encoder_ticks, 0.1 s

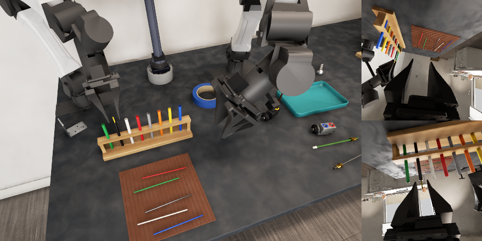R joints 33 -33 135 36 109 20, 300 -195 129, 72 7 -69, -9 100 1, 25. L joints 23 27 71 61 47 -59, 441 46 148, -2 -73 -68, 100 0 -2, 40. Camera 736 -145 540, -65 20 -73, 31 95 -2
2422,1667,3589,2452,3293,2281,25,2306,2354,2857,2741,2585,1380,40

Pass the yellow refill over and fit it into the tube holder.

2422,1667,3589,2452,3293,2281,24,2306,2354,2857,2741,2585,1380,40
